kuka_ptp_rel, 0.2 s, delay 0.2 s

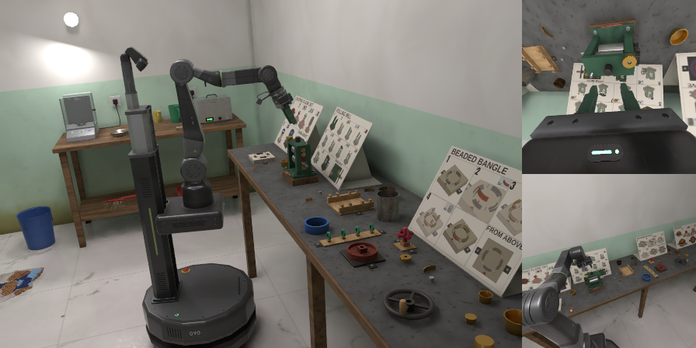R joints 0 7 82 -4 67 170, 515 -81 266, 40 -7 -91, -15 98 -15, 42. Torso joints 314. Base. Camera 308 -2030 688, 3 95 -32, 100 -5 -8

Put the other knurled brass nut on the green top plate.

SET_base({forward 5.1, left -45.6, turn_left 0.98})
